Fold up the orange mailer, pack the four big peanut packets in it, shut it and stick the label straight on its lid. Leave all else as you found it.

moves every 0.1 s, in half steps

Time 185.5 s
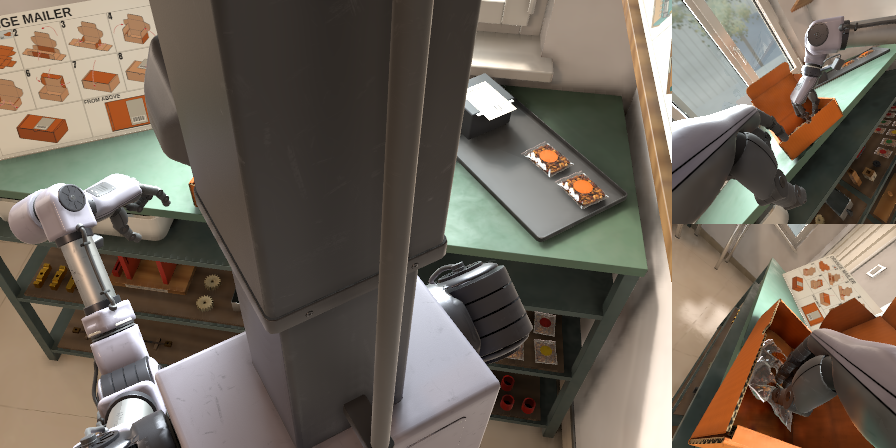C550 R459760493501597523412490546005t515534624i521553625m505554625r489548621l471550610e506742402 L408738455527593526449537422045t515495625i524413626m505457574r489460566l473463560e421735364

R500522500
hold
hold
hold
hold
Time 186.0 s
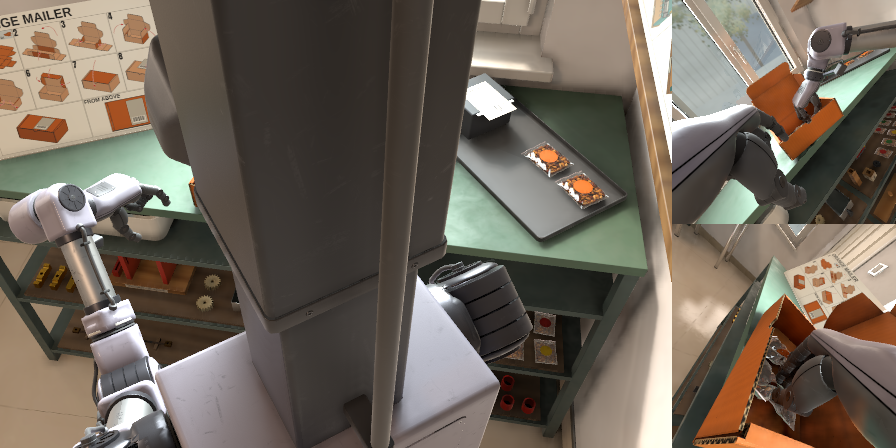C550 R459763493501597523412490546004t515534624i521553625m505554625r489548621l471550610e507743401 L408738455527593526449537422045t515495625i524413626m505457574r489460566l473463560e421735364

Rt500501500
Rt500492502i501509502m500510502r499511503l498510502
R500502500t500474503i503528504m500527504r497534504l494529502
Rt501465501i504543501m500539501r496544502l491541498
Rt500466498i503534499m500537498r496541498l492537494
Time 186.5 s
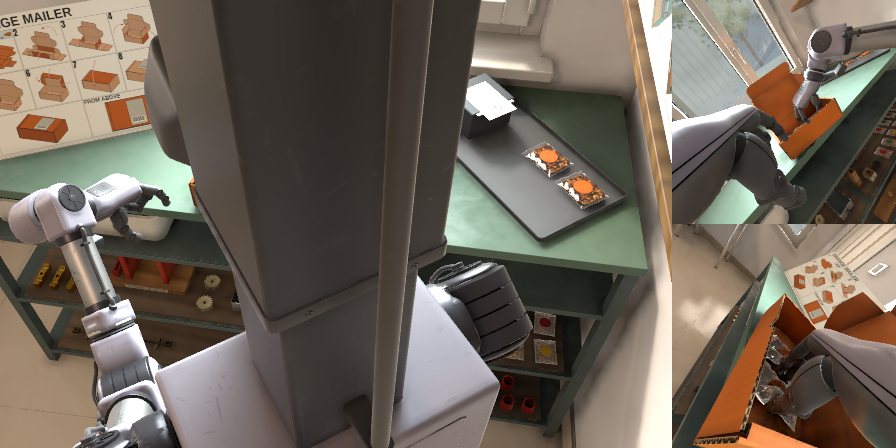C550 R459763493501597523412490546050t515513627i523578629m505578629r487577626l466576612e507743401 L408738455527593526449537422045t515495625i524413626m505457574r489460566l473463560e421735364

Rt500479497i502523496
Rm500511498r499512497l498510496
Rl499504498
hold
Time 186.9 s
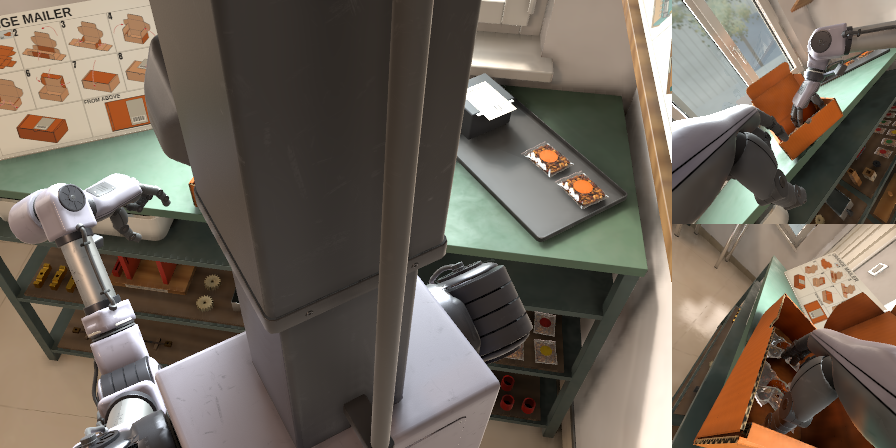C550 R459763493501597523412490546094t515492624i525601625m505601625r484601622l461598605e507743401 L408738455527593526449537422045t515495625i524413626m505457574r489460566l473463560e421735364

hold
hold
hold
hold
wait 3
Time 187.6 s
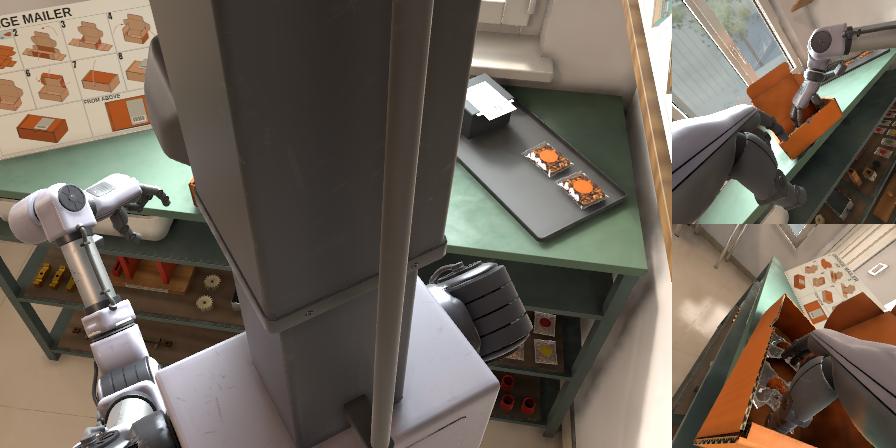C550 R459763493501597523412490546095t515492624i525601625m505601625r484602622l461597606e507743401 L408738455527593526449537422045t515495625i524413626m505457574r489460566l473463560e421735364

R500496500
R500474500
R500450500
R497432494
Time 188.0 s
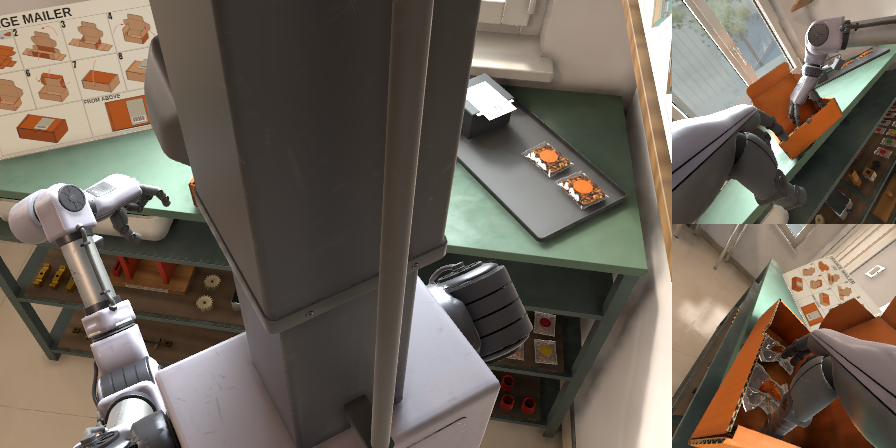C550 R459757493501597523412490546094t515492624i525601625m505601625r484602622l461597606e506741403 L408738455527593526449537422045t515495625i524413626m505457574r489460566l473463560e421735364

R498426486
R507434469491502505500
R520444450482506510500
R537464442475510514500
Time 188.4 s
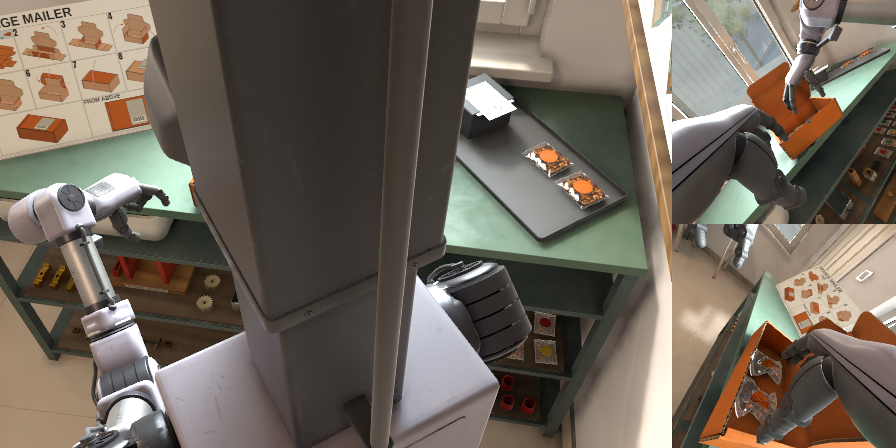C550 R460743486497598518413489549094t515492624i525601625m505601625r484602622l461597606e504740403 L408738455527593526449537422045t515495625i524413626m505457574r489460566l473463560e421735364

R547488447472514517500
R552498456474520518500
R551500464478526520500
R551500473481530517500
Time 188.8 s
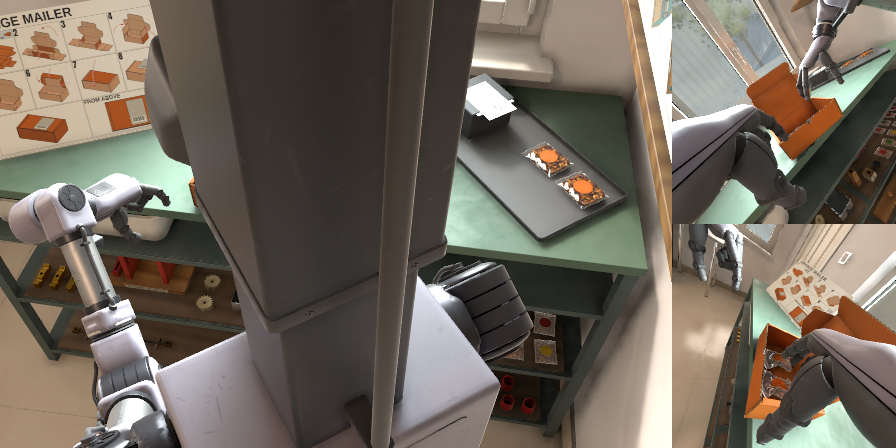C550 R470741475484599502423487563094t515492624i525601625m505601625r484602622l461597606e516747401 L408738455527593526449537422045t515495625i524413626m505457574r489460566l473463560e421735364

R552500480485532516500
R550500487488534514500
R554500492489536512500
R559500500490536509500
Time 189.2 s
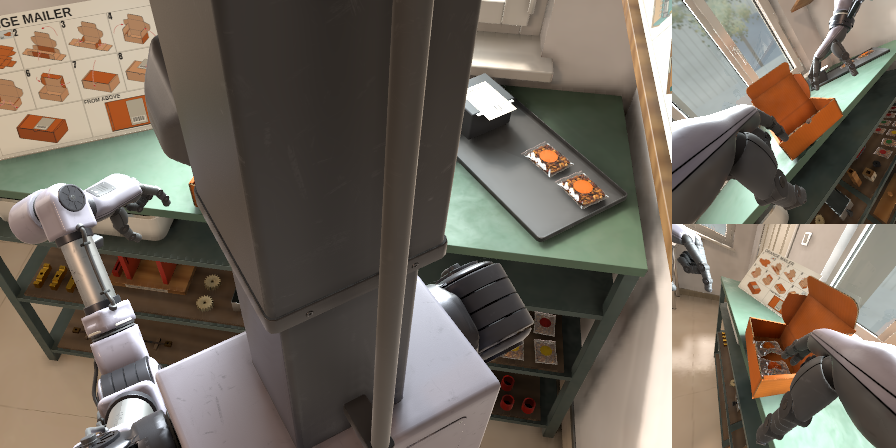C550 R481740471473596498444486582094t515492624i525601625m505601625r484602622l461597606e529752397 L408738455527593526449537422045t515495625i524413626m505457574r489460566l473463560e421735364

R567502509491536505500
R577502522494536500500
R586502536496538496500
R591502547499534490500
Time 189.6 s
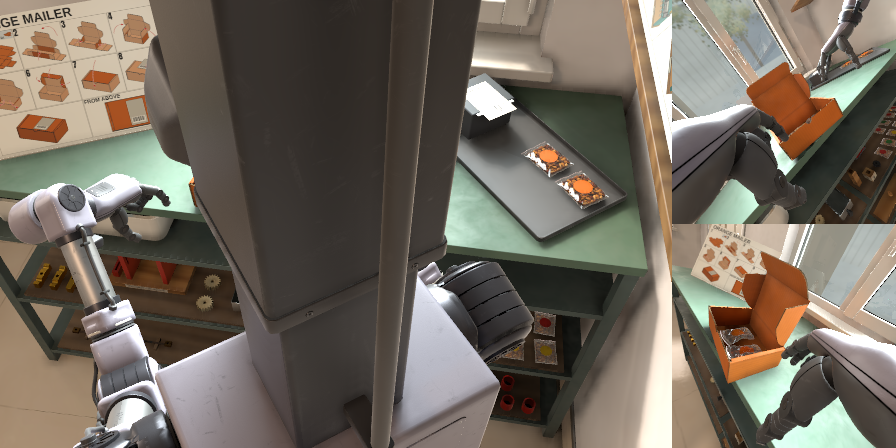C550 R498741476472596501469490595094t515492624i525601625m505601625r484602622l461597606e547751398 L408738455527593526449537422045t515495625i524413626m505457574r489460566l473463560e421735364

R595502555499532484500
R595502557499532484500
R595502557499532484500
R593504556501530483500
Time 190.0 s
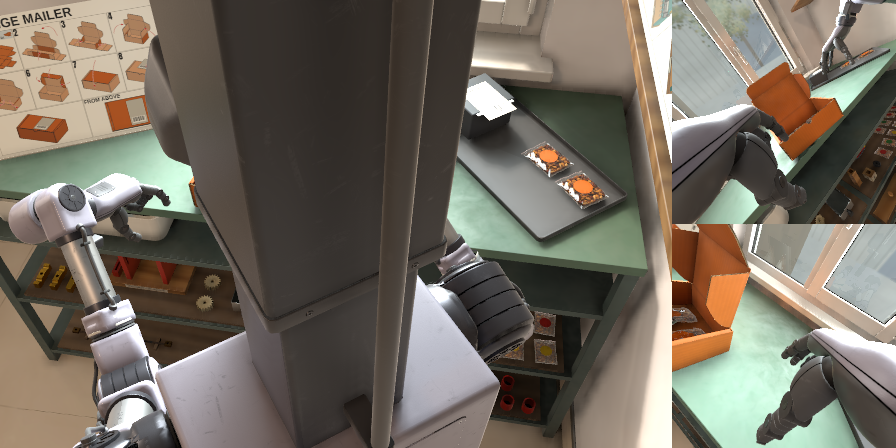C550 R519741488483598506492493599094t515492624i525601625m505601625r484602622l461597606e563744404 L408738455527593526449537422045t515495625i524413626m505457574r489460566l473463560e421735364

R593504556501532483500
R591504556499532484500
R591504556499530484500
R596504553499532484500
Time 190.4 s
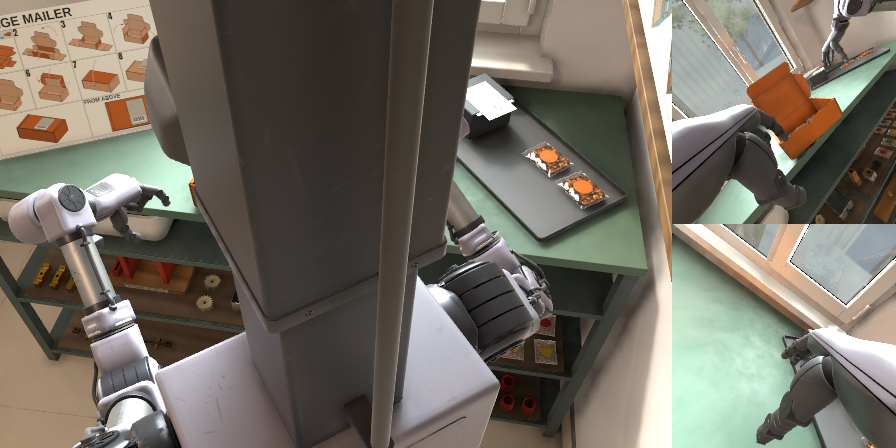C550 R540742500496600507515493599094t515492624i525601625m505601625r484602622l461597606e571738409 L408738455527593526449537422045t515495625i524413626m505457574r489460566l473463560e421735364

R599506551499534487500
R600508545498536491500
R601510541499538496500
R602512535499538499500
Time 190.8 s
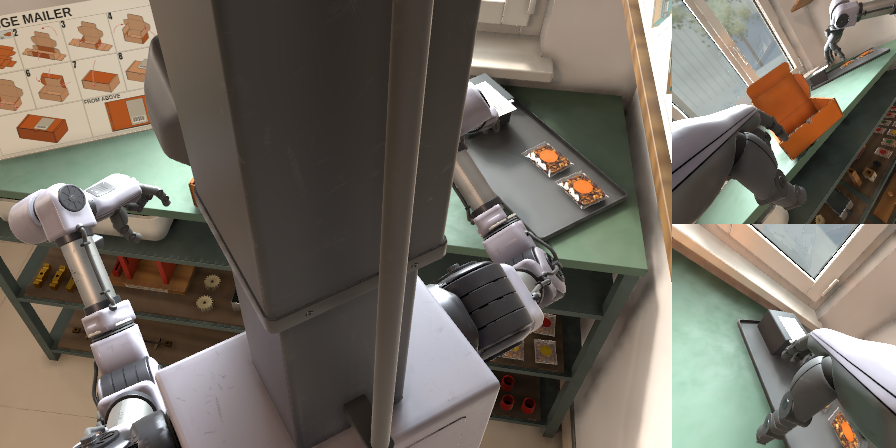C550 R563744510504600505541494591094t515492624i525601625m505601625r484602622l461597606e576731414 L408738455527593526449537422045t515495625i524413626m505457574r489460566l473463560e421735364

R603514531497538500500
R600514528499538501500
R601516525500538503500
R599516524498538504500
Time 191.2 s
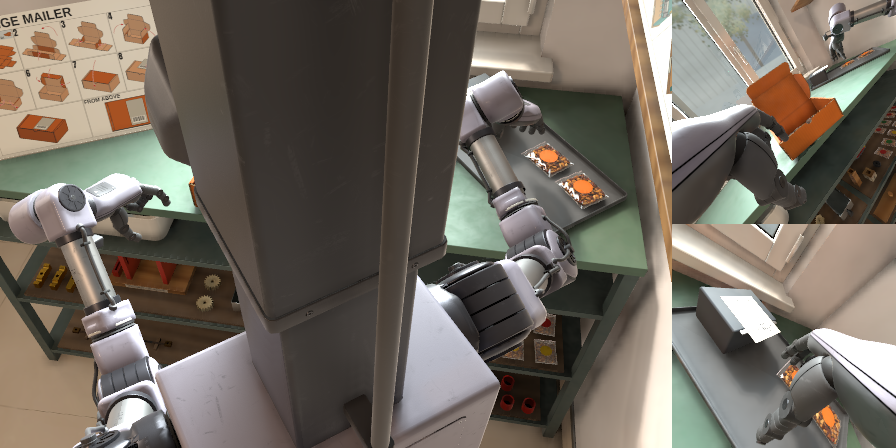C550 R586746515503600503565496576094t515492624i525601625m505601625r484602622l461597606e579725417 L408738455527593526449537422045t515495625i524413626m505457574r489460566l473463560e421735364

R598516525497538503500
R598514528497538503500
R595514525497538503500
R560510516499524501500
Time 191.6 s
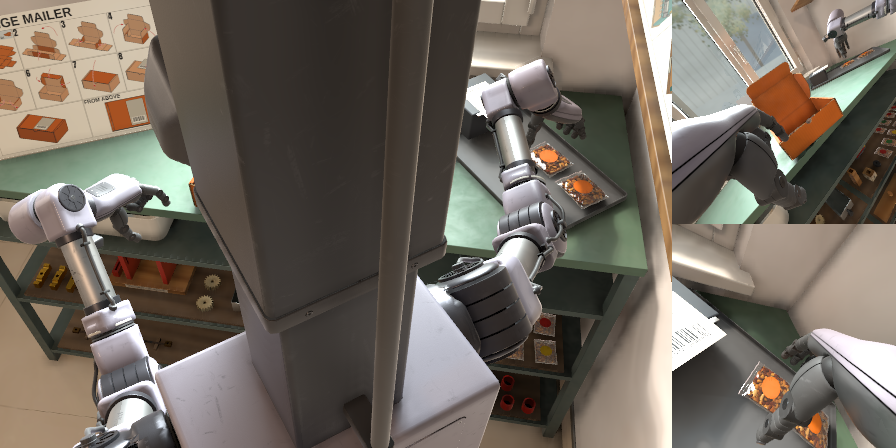C550 R608749520499600500584501554095t515492624i525601625m505601625r484602622l461597606e574716427 L408738455527593526449537422045t515495625i524413626m505457574r489460566l473463560e421735364

R518506505
hold
hold
hold
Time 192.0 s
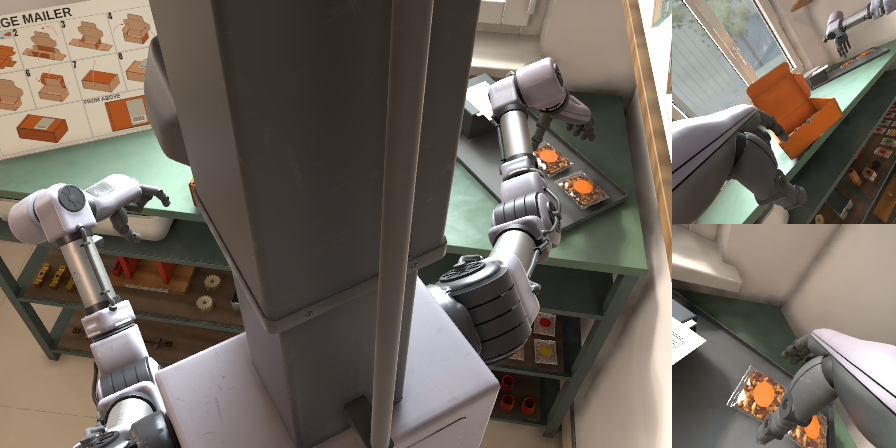C550 R610750521499600500586501551095t515492624i525601625m505601625r484602622l461597606e573715428 L408738455527593526449537422045t515495625i524413626m505457574r489460566l473463560e421735364

hold
R500528500500498500500
R497552500
R496552498500498500500
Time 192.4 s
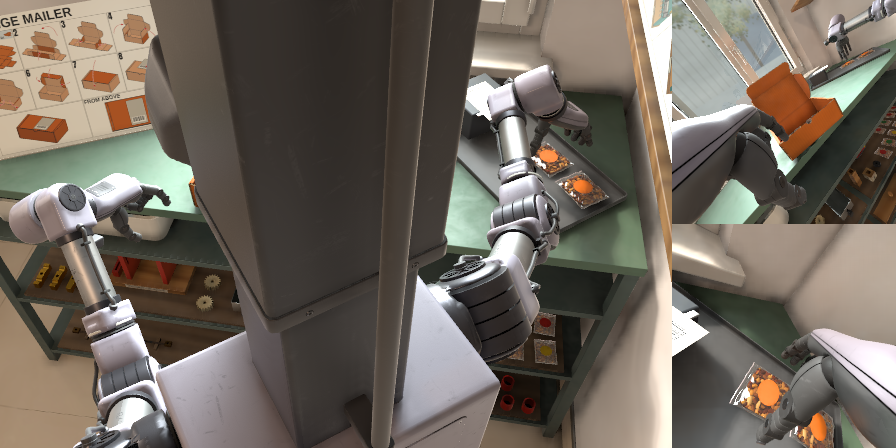C550 R610756521500600500586501552095t515492624i525601625m505601625r484602622l461597606e572716428 L408738455527593526449537422045t515495625i524413626m505457574r489460566l473463560e421735364

R500540500
R501534501
R500528500
R499516499
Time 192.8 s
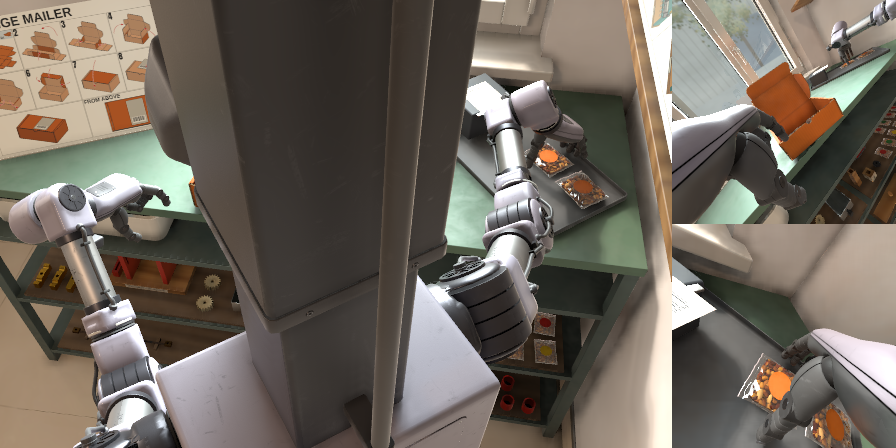C550 R610763521500600500585501552095t515492624i525601625m505601625r484602622l461597606e570718428 L408738455527593526449537422045t515495625i524413626m505457574r489460566l473463560e421735364

hold
hold
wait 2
Rt500502500i500498500m500499500r500498500l500498501
Rt500506500i499494500m500495500r500495500l501495502
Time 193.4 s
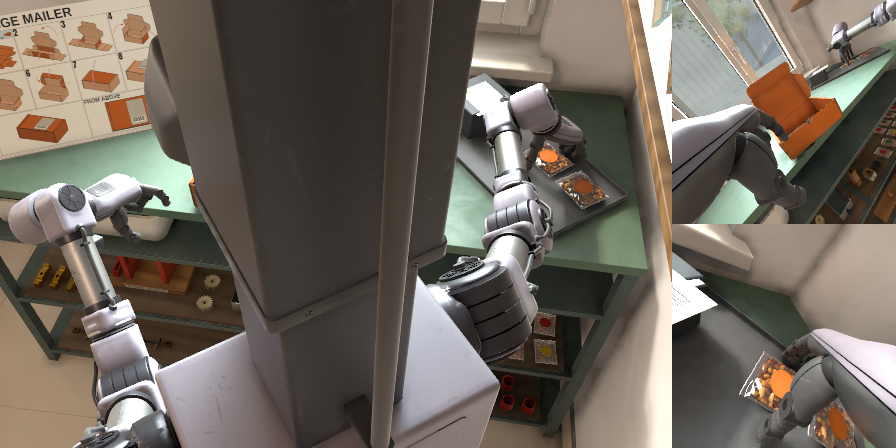C550 R610764521500600500585500552092t515493624i525600625m505601625r484601622l462596606e570718428 L408738455527593526449537422045t515495625i524413626m505457574r489460566l473463560e421735364

Rt500509500i499491500m500492500r501492500l502493503
Rt500511500i499490500m500489500r501490500l502491503
Rt500511500i499490500m500489500r501489500l502492502
Rt500511500i499490500m500489500r501489500l502491501
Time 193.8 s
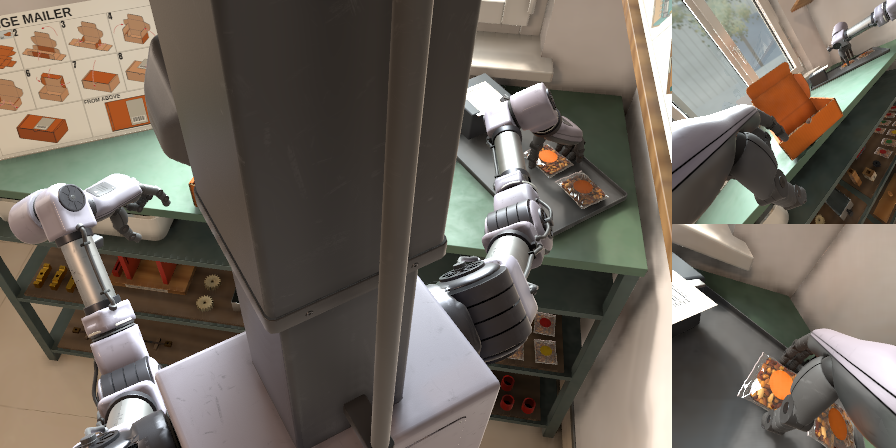C550 R610764521500600500585500552067t515506624i524587625m505588625r485589622l464585610e570718428 L408738455527593526449537422045t515495625i524413626m505457574r489460566l473463560e421735364

Rt500511500i499489500m500489500r501489500l502491500
Rt500511500i499489500m500489500r501489500l502490500
Rt500511500i499488500m500488500r501489500l502491500
Rt500510500i499488500m500488500r501489500l502490500
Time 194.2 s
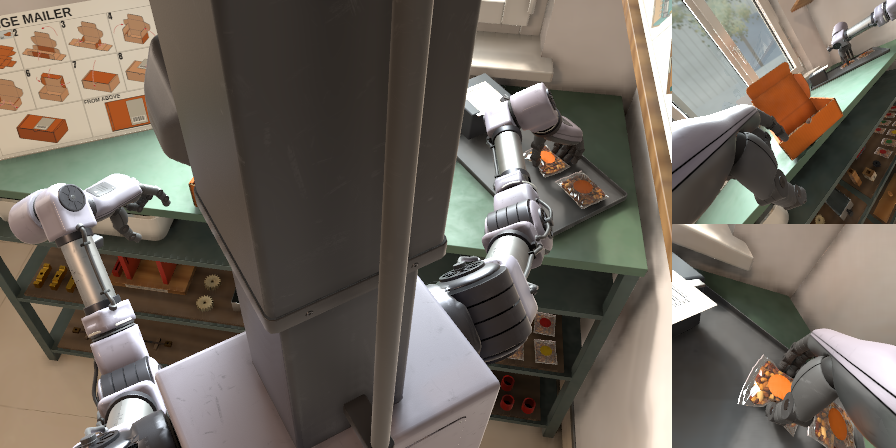C550 R610764521500600500585500552044t515516625i523575626m505575626r487575622l466573610e570718428 L408738455527593526449537422045t515495625i524413626m505457574r489460566l473463560e421735364

Rt500510500i499488500m500488500r501488500l502490500
Rt500511500i499488500m500488500r501488500l502490499
Rt500511499i499493499m500494499r500495500l501495499
Rm500497499r500495500l501496500
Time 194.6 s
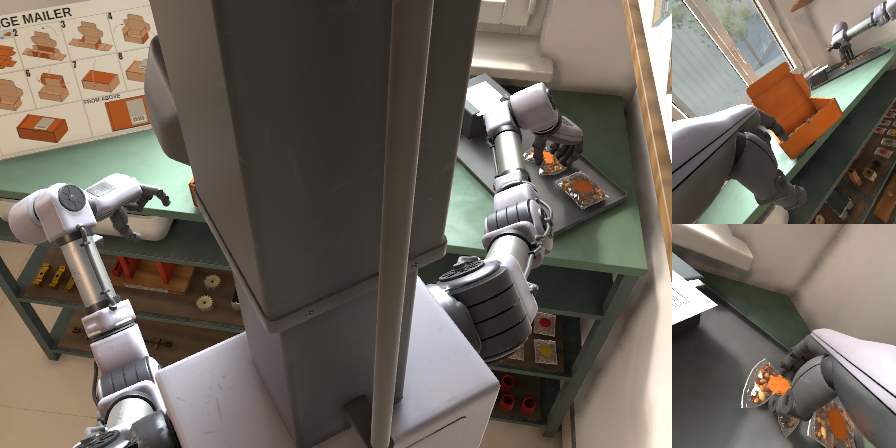C550 R610764521500600500585500552024t515525625i522564626m505564626r488565622l469563609e570718428 L408738455527593526449537422045t515495625i524413626m505457574r489460566l473463560e421735364

Rt501516496i499490497m500494498r501494500l501495500
Rt503527491i499483495m500490497r501492500l501494500
Rt504535484i498479492m500488495
Rt504530486i499483493m500490496r500494499l501497500
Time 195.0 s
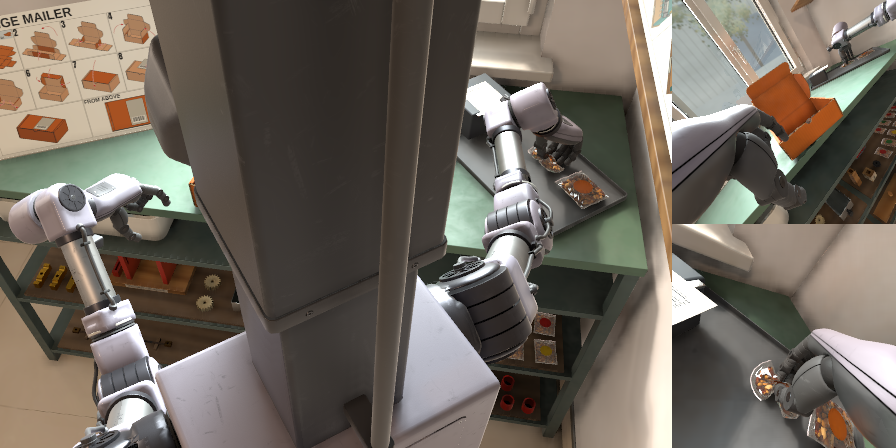C550 R610764521500600500585500552002t515541620i521556624m505558624r488558622l470557609e570718428 L408738455527593526449537422045t515495625i524413626m505457574r489460566l473463560e421735364

Rt503520491i499486495r500495499l501497500
Rt502516493i499487495m500494498
Rt502512496i499488496m500494499r500497500l501497500
Rt502507498i499491497r500497500l501497500
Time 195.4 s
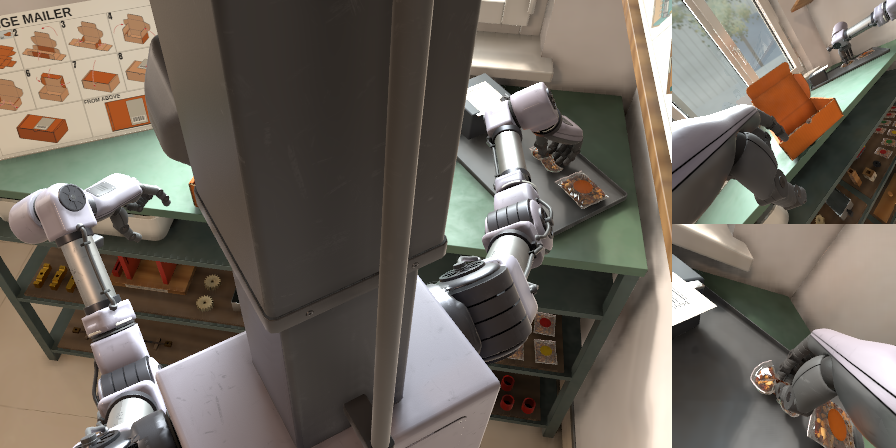C550 R610764521500600500585500552001t515541621i521555624m505557625r489554622l470554609e570718428 L408738455527593526449537422045t515495625i524413626m505457574r489460566l473463560e421735364

Rt501503500i499493498m500496499r500497500
Rt501501500i500495499m500497499r500497500l500498500
Rt501500501m500498500r500497500
Rt500499501i500498500l500499500
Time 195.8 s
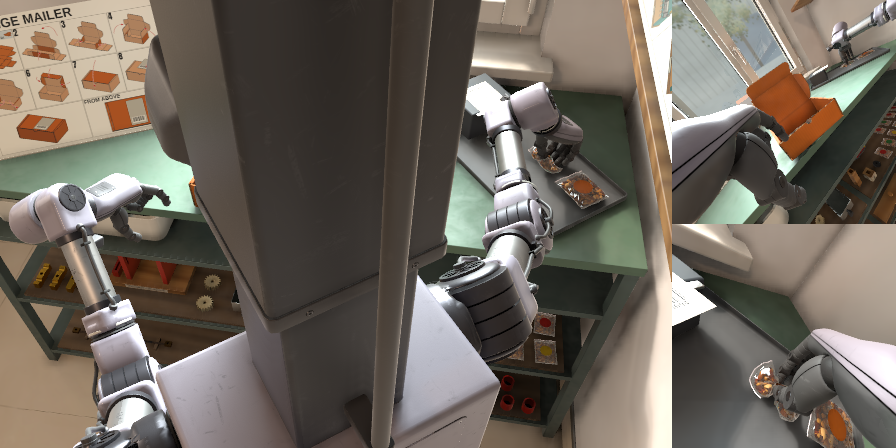C550 R610764521500600500585500552003t515537623i521554625m505556625r489551622l471552609e570718428 L408738455527593526449537422045t515495625i524413626m505457574r489460566l473463560e421735364

Rt500499501l500499500
Rr500498499l500499500
Rt500500501l500498500
hold
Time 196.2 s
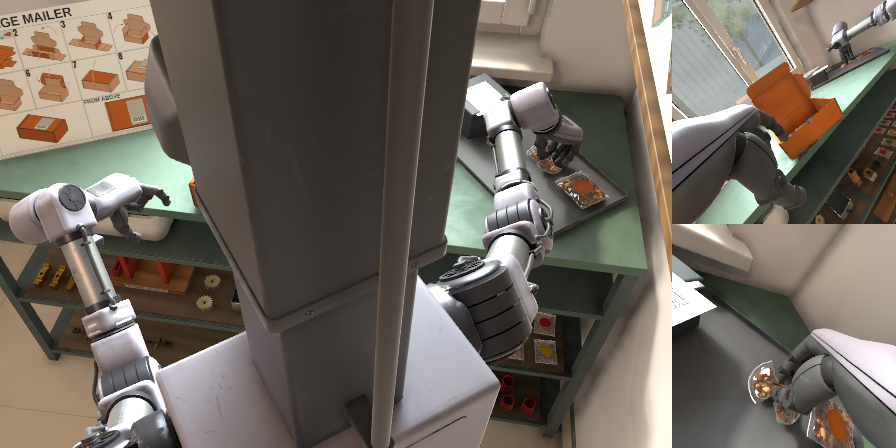C550 R610764521500600500585500552005t515535624i521554625m505555625r489550622l471550609e570718428 L408738455527593526449537422045t515495625i524413626m505457574r489460566l473463560e421735364

Rr500498500
Ri500498500m500498500l500499500
Rt500501499r500498500
Rl500499500
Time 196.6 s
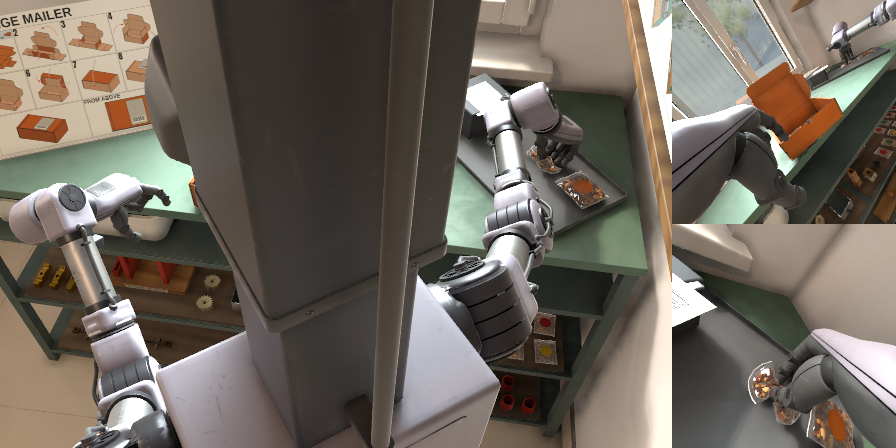C550 R610763521500600500585500552004t515535624i521553625m505554625r489549622l471549609e570718428 L408738455527593526449537422045t515495625i524413626m505457574r489460566l473463560e421735364

Ri500498500m500498500r500498499
hold
hold
Rr500499500
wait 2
R499500499
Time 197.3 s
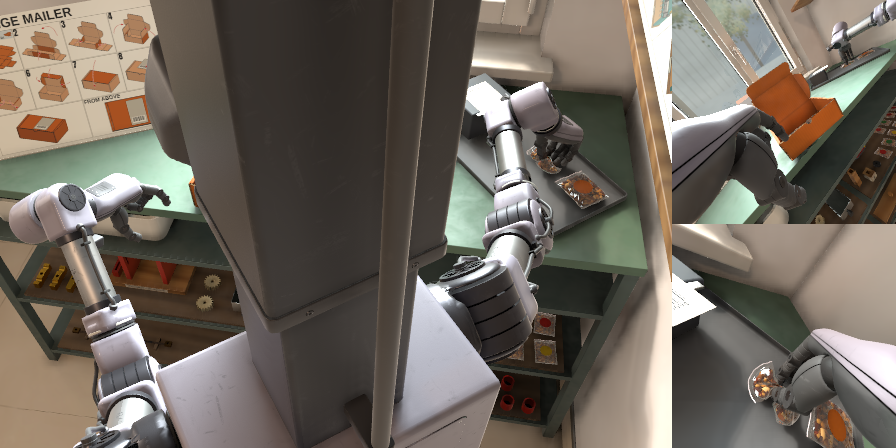C550 R610764521500600500585500552004t515535624i521553626m505553626r489548622l472549609e570718428 L408738455527593526449537422045t515495625i524413626m505457574r489460566l473463560e421735364

R499480499
R497456500500498500500
R490426498501496499500
R476412494501490499500t500501500
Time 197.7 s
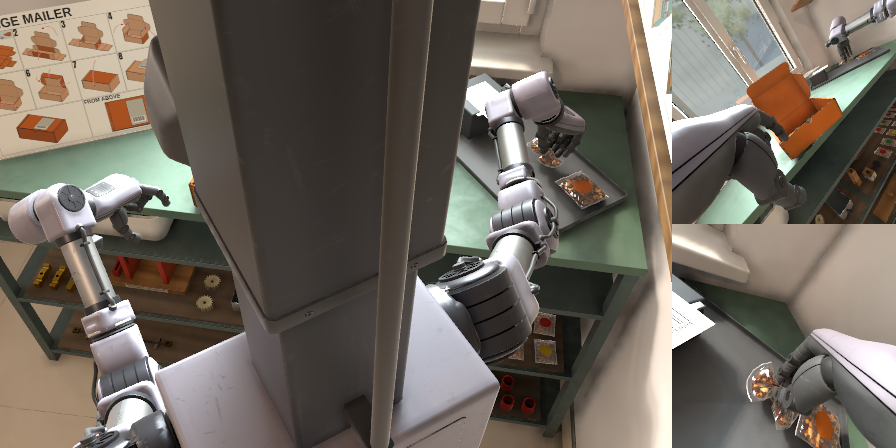C550 R609754521500600500585500553003t515535624i521552626m505553625r489547622l472549609e573717427 L408738455527593526449537422045t515495625i524413626m505457574r489460566l473463560e421735364

R448430487501478499500
R419462479503468497500
R404482474503464497500
R401490474503462497500
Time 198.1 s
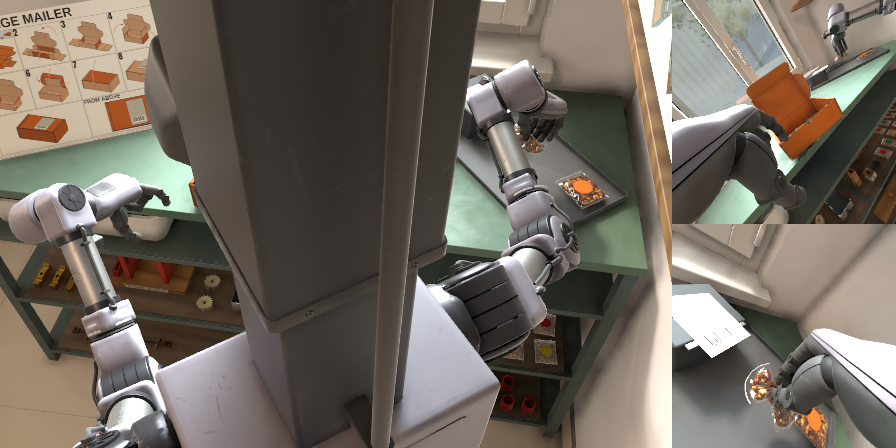C550 R594744517503600503572496570003t515534624i521552626m505553625r489547622l472549609e580722420 L408738455527593526449537422045t515495625i524413626m505457574r489460566l473463560e421735364

R404490477503462497500
R404492477503462497500
R404494477503462497500
R404494474501462499500
